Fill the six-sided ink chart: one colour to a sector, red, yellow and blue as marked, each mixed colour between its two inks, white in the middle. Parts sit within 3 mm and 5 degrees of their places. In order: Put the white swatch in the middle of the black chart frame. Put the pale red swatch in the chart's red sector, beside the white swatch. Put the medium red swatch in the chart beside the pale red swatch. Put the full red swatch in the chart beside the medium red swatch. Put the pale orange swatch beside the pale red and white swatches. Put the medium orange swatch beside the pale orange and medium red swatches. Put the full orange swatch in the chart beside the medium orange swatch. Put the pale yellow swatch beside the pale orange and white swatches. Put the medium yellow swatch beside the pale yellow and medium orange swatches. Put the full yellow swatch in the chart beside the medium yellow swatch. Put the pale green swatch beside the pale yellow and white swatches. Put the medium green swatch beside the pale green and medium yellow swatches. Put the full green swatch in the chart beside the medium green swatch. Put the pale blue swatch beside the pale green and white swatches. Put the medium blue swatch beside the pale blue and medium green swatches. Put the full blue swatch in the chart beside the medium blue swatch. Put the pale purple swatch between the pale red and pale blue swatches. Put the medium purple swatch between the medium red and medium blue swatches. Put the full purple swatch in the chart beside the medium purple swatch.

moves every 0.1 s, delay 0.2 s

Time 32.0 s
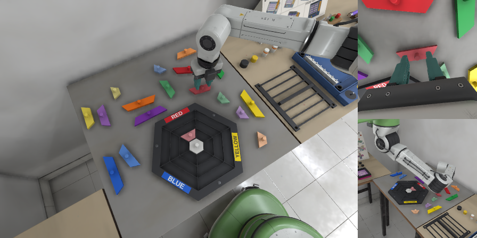C565 R523645351500600500595500532038e598569320 E455566

hold
R500500500
hold
hold
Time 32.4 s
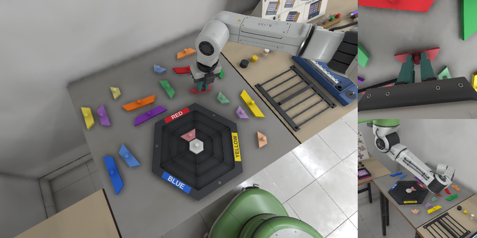C565 R523648351500600500595500532013e598570320 E455566

hold
R500490500
R500479499
R498472494500499500500
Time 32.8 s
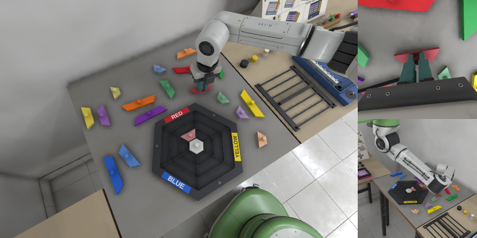C565 R523648351500600500595500532012e598570320 E455566

R494472485
R489477472500497500500
R484485460500495500500e497502500
R481493451499493500500e492509499
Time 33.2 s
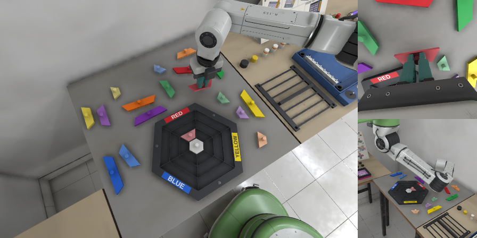C565 R522637347500600500594500533012e600566321 E455566

R479498446499493500500
R479501445500493500500
R480503447500493500500
R482509455499494500500
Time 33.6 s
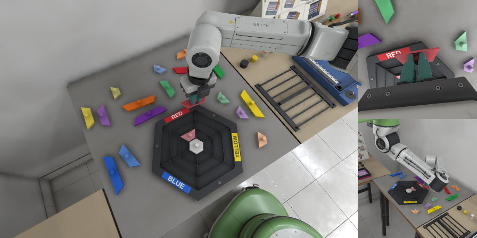C565 R514634326500600500591500542012e597568321 E455566

R487513466499496499500
R492514480500498500500e489513496
R496511490e496510495
R499506497500499500500e499505497
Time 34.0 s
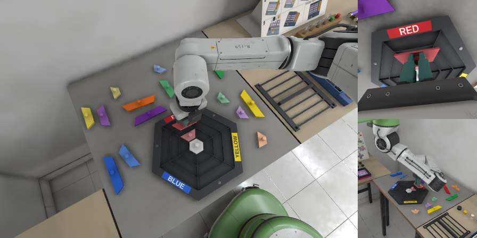C565 R507639309500600500587500549012e589573322 E455566

hold
hold
hold
R500506499
R500512499
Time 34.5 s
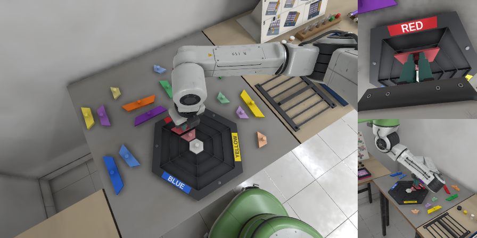C565 R506641307500600500587500550012e588576321 E455566

R500512499
R500509500
R500506500
R500503500500500500513
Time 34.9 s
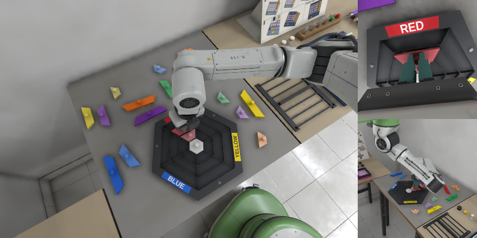C565 R506645307500600500587500550012e588577320 E455566

R500501500
hold
hold
hold
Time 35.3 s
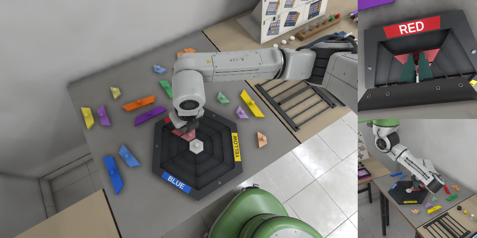C565 R506646307500600500587500550012e588578320 E455566

hold
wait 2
R500493500
R500486501
R501482506500501500500
